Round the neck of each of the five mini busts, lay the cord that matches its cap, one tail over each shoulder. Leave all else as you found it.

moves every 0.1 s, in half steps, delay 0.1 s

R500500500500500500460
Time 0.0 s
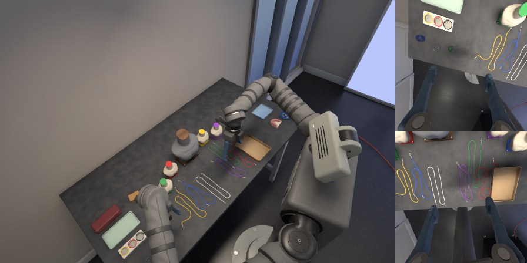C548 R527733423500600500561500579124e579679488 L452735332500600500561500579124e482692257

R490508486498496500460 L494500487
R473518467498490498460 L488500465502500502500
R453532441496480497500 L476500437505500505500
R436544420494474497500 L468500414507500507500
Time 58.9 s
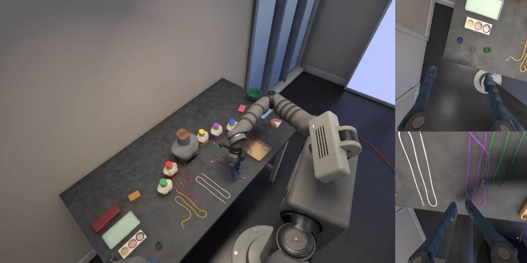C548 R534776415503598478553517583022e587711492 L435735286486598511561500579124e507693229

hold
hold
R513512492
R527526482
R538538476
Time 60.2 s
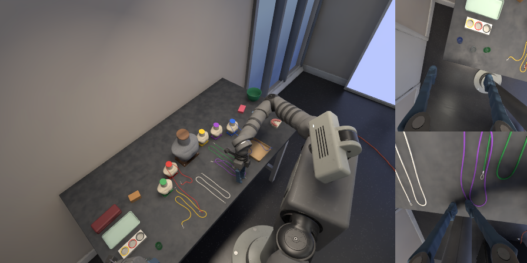C548 R541784410502598479554517582021e589716491 L435735286486598510561500579124e507693229

R549508449496530497500
R549508449496530497500e508542491
R544506457496526497500
R533496471499516496500
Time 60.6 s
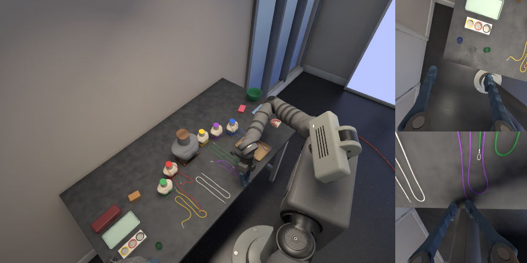C548 R547784403499598478566517573021e589721490 L435735286486598511561500579124e507693229

R525486484503508494500
R523484496513502492500
R526484502522498491500
R528490505524498490500
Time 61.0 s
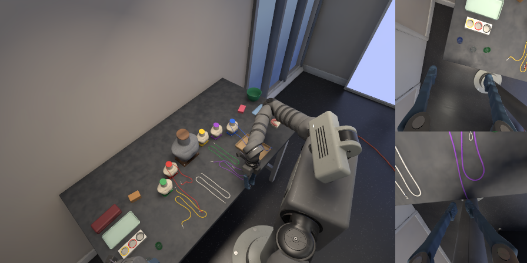C548 R552783401501598482570512570022e584720488 L435735286486598510561500579124e507693229

R526494504522498489500
R515498505515498492500
R510498502
hold
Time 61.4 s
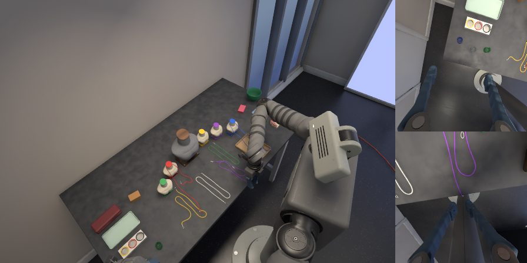C548 R555782401506600493569501572022e577717485 L435735286486598510561500579124e507693229

hold
hold
R502518500
R506536501
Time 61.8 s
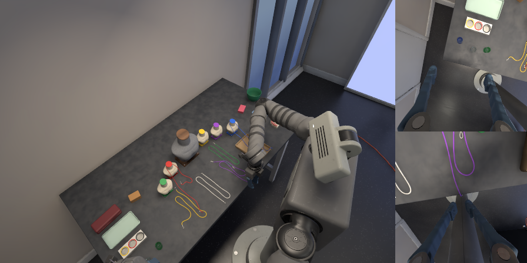C548 R556782401506600494569500572022e577717485 L435735286486598510561500579124e507693229

R506548503
R502544502
R497530506
R492514509
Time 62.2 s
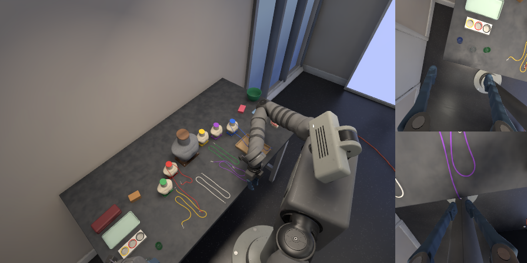C548 R556788402507600494569500572022e579721485 L435735286486598510561500579124e507693229

R492504509
hold
hold
hold
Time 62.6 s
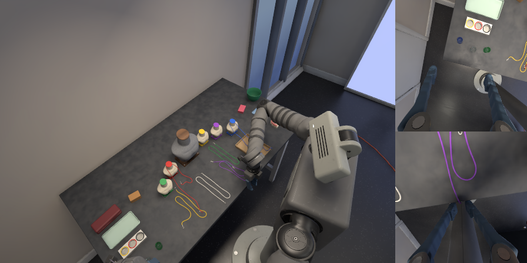C548 R555789403507600494569500572022e579721485 L435735286486598510561500579124e507693229

R500500500500500500478
hold
hold
hold
hold
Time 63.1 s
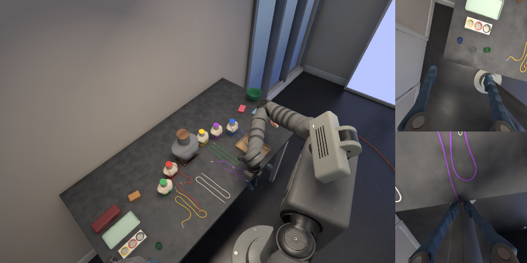C548 R555789403507600494569500572000e579721485 L435735286486598510561500579124e507693229

hold
R502492498
R507478493
R508456491
R507434493
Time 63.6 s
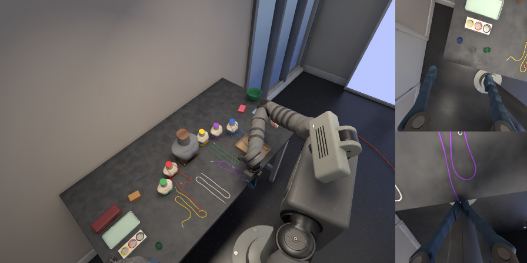C548 R556787402506600494569500572000e578719485 L435735286486598510561500579124e507693229

R503434496500500498500
R502456498
hold
hold
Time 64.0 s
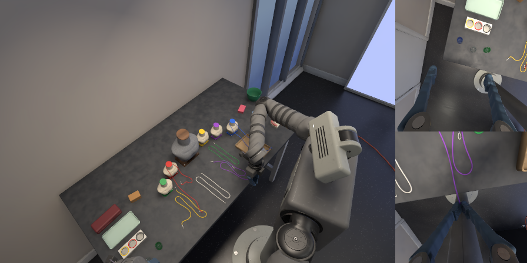C548 R557778402507600494569500572000e576715486 L435735286486598510561500579124e507693229

R500498500
hold
R498494502
R495472503e498490502
R492440509500500498500e495470503
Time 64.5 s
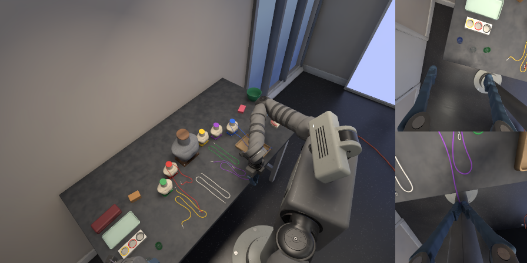C548 R556777402507600494569499572000e576714486 L435735286486598510561500579124e507693229

R489406514e495448507
R489382518
R488366522504500503500
R491358527509500506500
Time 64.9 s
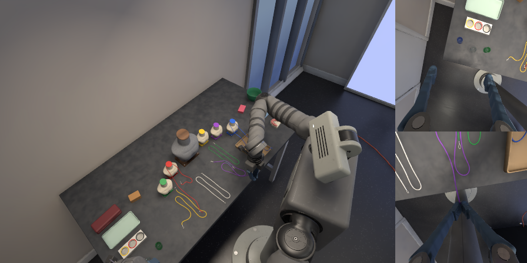C548 R555762404507600494569499572000e576704487 L435735286486598510561500579124e507693229

R493356529516500511500
R497356532520500513500
R500356535523500518500e504372488
R502356537525500522500e518370489
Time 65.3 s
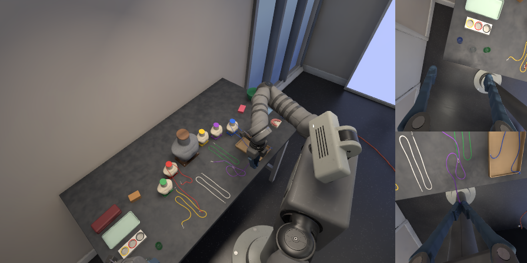C548 R554739409501600502569498572000e575684487 L435735286486598510561500579124e507693229

R504356539526500529500e535370488
R504356539525500533500e551370486
R504354539525498531500e565374487
R504354539526498529500
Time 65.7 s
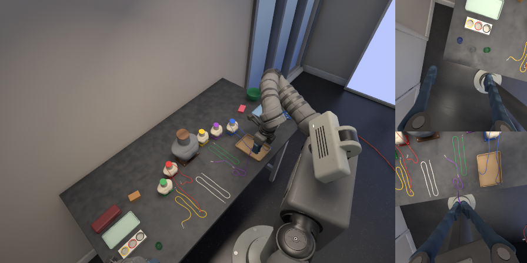C548 R554716415484598516569500572000e583664485 L435735286486598511561500579124e507693229

R504354539524500524500
R502356539522500524500
R504356539524500524500
R504356539526500525500
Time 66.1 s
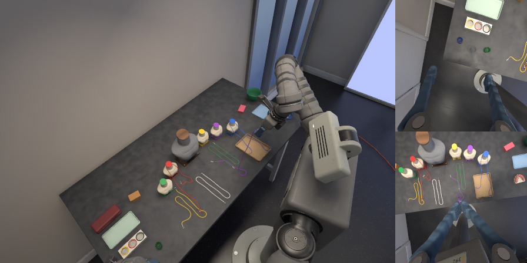C548 R554692422471592528569500572000e598646482 L435735286486598511561500579124e507693229

R504356539526502525500
R504358539525502522500e600432462
R504360539524502526500e595444463
R504362537526500529500
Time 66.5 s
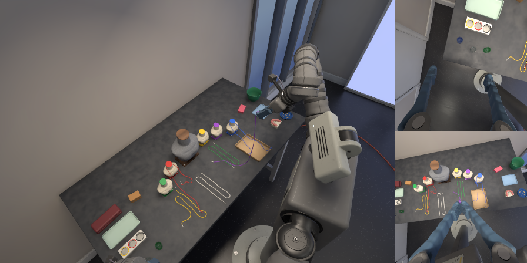C548 R555669428459582540569499572000e615634476 L435735286486598511561500579124e507693229

R504360537527500531500
R504358539528500529500
R504354539526500527500
R504354539526500527500
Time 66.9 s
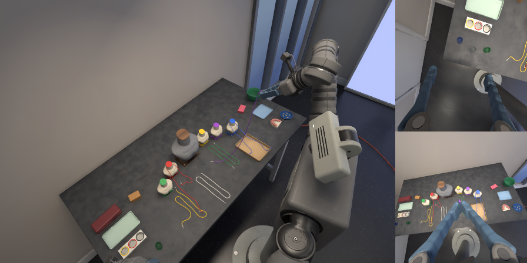C548 R555643435446567551569500572000e629628470 L435735286486598511561500579124e507693229

R504356539526500527500e555478464
R504362537526500527500e541484470
R503378533523502522500e524488480
R502402527517502519500e512492486
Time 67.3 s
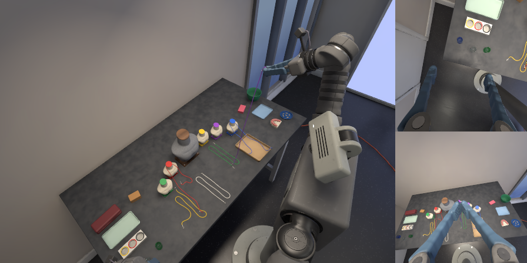C548 R556623440439554558569500573000e637625465 L435735286486598511561500579124e507693229

R501436518512502512500e503494492
hold
hold
hold
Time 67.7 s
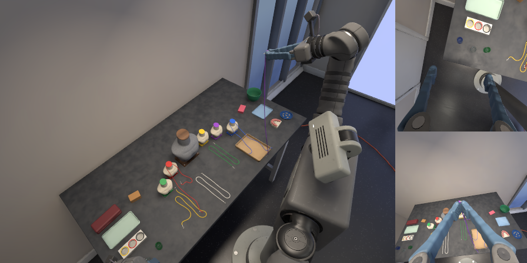C548 R556612443436546562570500572000e637624464 L435735286486598510561500579124e507693229

hold
hold
R500528500495500495500
R500560500488500488500
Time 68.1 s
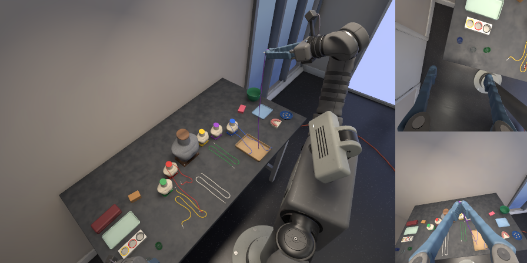C548 R556612443436545562570500572000e637624464 L435735286486598510561500579124e507693229

R500598500481500481500
R502622500476498476500
R502638498474500473500
R504648501472500471500e463548555
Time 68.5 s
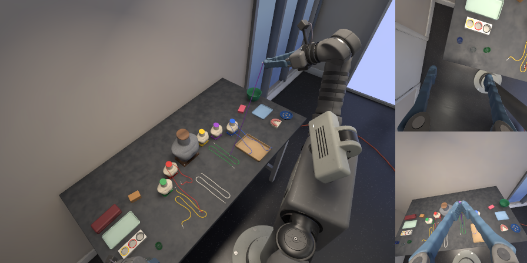C548 R556631443442559556569500572000e635629470 L435735286486598510561500579124e507693229

R504650501471500469500
R504652501471500469500
R504650499471500469500e467560553
R504650499471500469500e469564552
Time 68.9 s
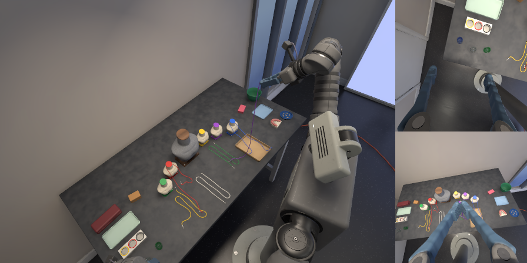C548 R557652443452574547569500572000e628638479 L435735286486598510561500579124e507693229

R504650499471500469500
R504650499470500471500
R504650499470500471500
R504650499470500471500
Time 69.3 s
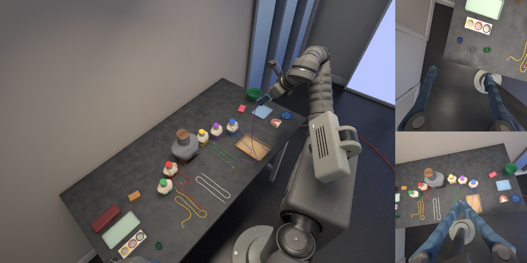C548 R557677443465587534569500572000e623649487 L435735286486598510561500579124e507693229

R502650500470500471500
R502648500470500471500
R500648502472500473500
R499648504476500476500
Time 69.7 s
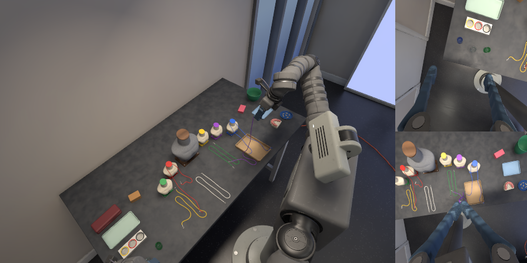C548 R557701443481596519569500572000e620664494 L435735286486598510561500579124e507693229

R497646508481500481500
R494646509484500485500
R490644512488498488500
R485642520489498490500
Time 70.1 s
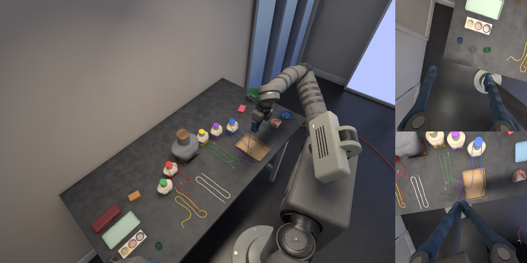C548 R556728445493600507569500572000e620677498 L435735286486598510561500579124e507693229

R470634532491500492500
R452622547
R430594567503500505500
R411566583514500514500
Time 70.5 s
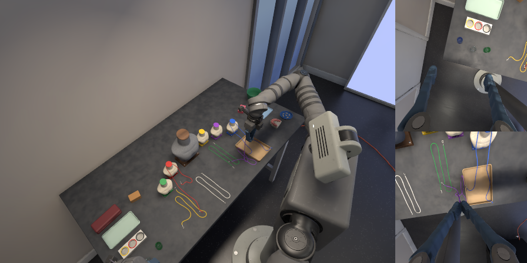C548 R549749451497600503569500572000e619687499 L435735286486598510561500579124e507693229

R397536594521500522500
R390516601522500524500
R386504603522500524500
R386500603522500524500
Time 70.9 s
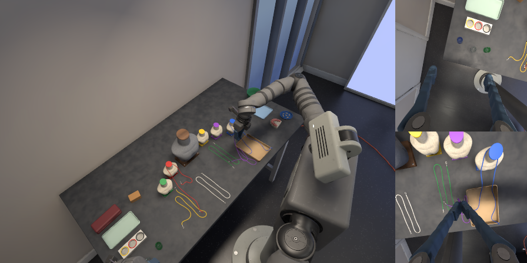C548 R535754465488599512569500572000e615689499 L435735286486598510561500579124e507693229

R386498603524500524500
R388498601523500522500
R393498596517500517500
R402498587
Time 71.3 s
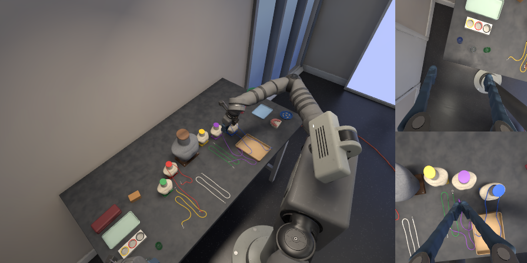C548 R517754481477594523570500572000e608690498 L435735286486598510561500579124e507693229

R412502579
R421506572
R434520566
R451532561
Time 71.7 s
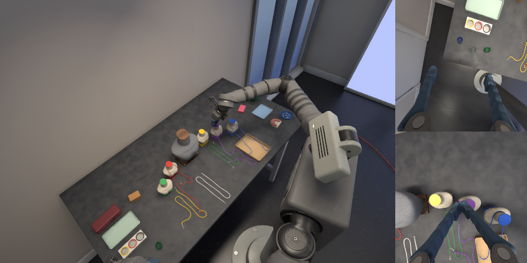C548 R503756494474593525570500572000e600691497 L435735286486598510561500579124e507693229

R476538557
R501536555
R528528549
R547520544
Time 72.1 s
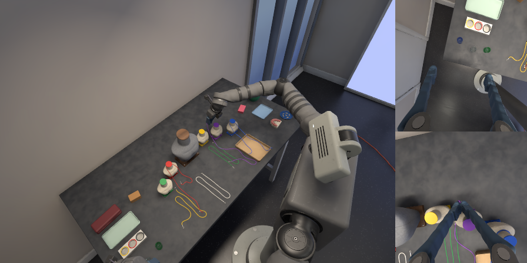C548 R500762503474593526569500572000e600695497 L435735286486598510561500579124e507693229

R562512531
R571506514
R575504488
R577502466
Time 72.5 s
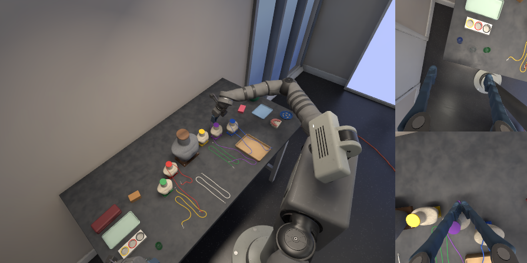C548 R510764507473593526569500572000e612695499 L435735286486598511561500579124e507693229

R578502446
R581502430498500498500
R585506419491500492500
R590510412484500485500
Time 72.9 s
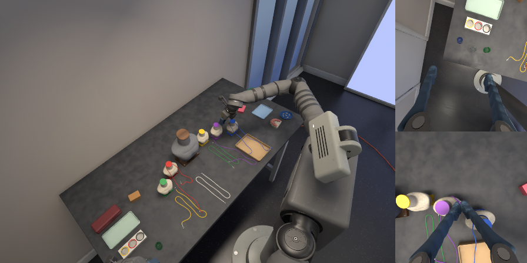C548 R523764499473593526569500572000e622695499 L435735286486598511561500579124e507693229

R590514408479500478500
R590518408478500476500
R586518409476500474500
R583518415476500476500
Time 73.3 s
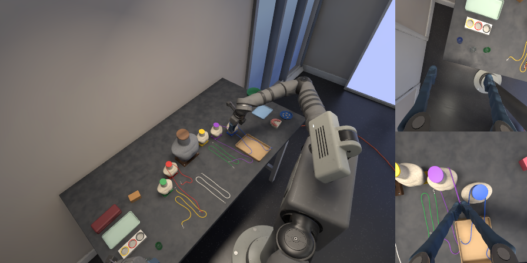C548 R537766484483597517569500572000e628695499 L435735286486598511561500579124e507693229

R581516416478500476500
R578516420477500478500
R578516422479500478500
R573516425479500478500
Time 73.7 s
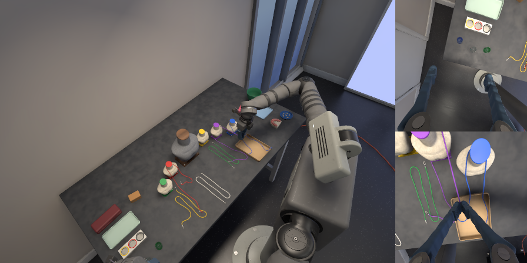C548 R552770469497600503569500572000e631696499 L435735286486598511561500579124e507693229

R571514429481500479500
R566514432481500481500
R566514434483500481500
R563514436483500483500
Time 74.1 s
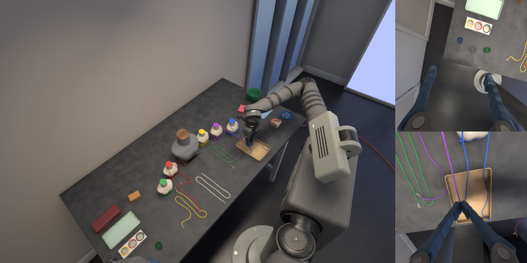C548 R561772459506600494569500572000e632697499 L435735286486598511561500579124e507693229

R561512439483500483500
R559512441483500483500
R556510442485500483500
R554510444487500484500
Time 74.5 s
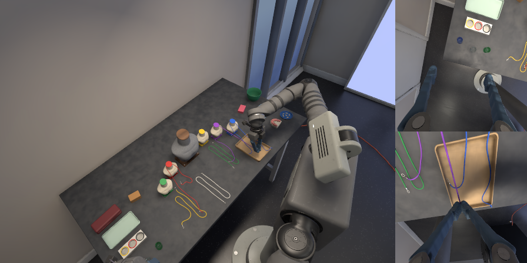C548 R571774449516598485569500572000e634699498 L435735286486598511561500579124e507693229

R549512449486500486500
R541516458486500488500
R520520479489500490500
R498524500
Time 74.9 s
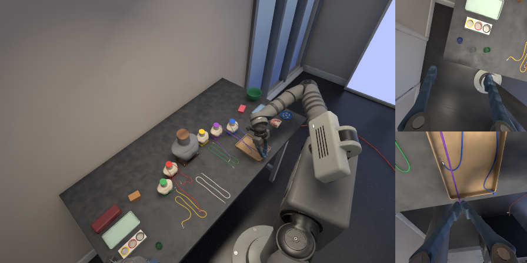C548 R579776441524594477569500572000e634701498 L435735286486598510561500579124e507693229

R488518510
hold
hold
hold
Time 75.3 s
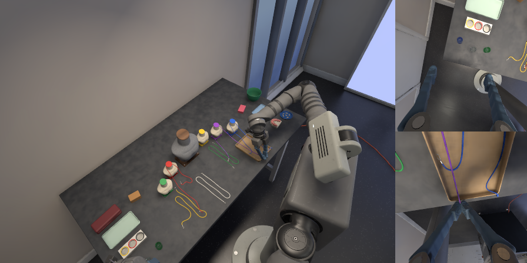C548 R578779442525594476569500572000e633701498 L435735286486598510561500579124e507693229

hold
hold
hold
hold
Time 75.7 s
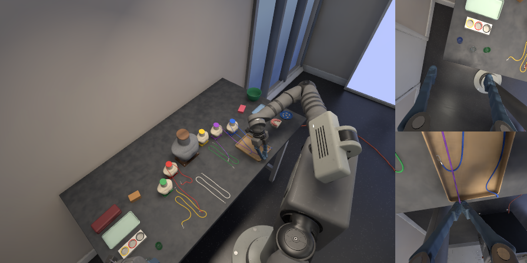C548 R578779442525594476569500572000e633701498 L435735286486598510561500579124e507693229

hold
hold
hold
hold
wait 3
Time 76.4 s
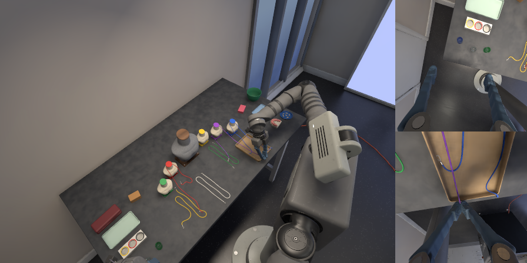C548 R578779442525594476569500572000e633701498 L435735286486598510561500579124e507693229

hold
hold
hold
hold
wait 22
